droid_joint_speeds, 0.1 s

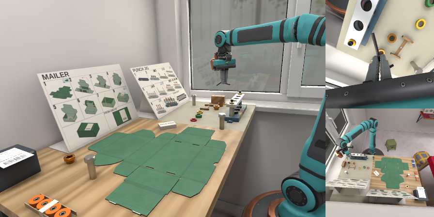R joints 33 -13 104 -1 89 18, 444 -253 155, 0 -2 -100, 77 63 -1, 5. Camera 228 881 331, 46 -85 -27, -89 -46 -7

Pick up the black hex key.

[-0.28, -0.25, 0.26, -0.92, -0.21, -0.85, 1.00]
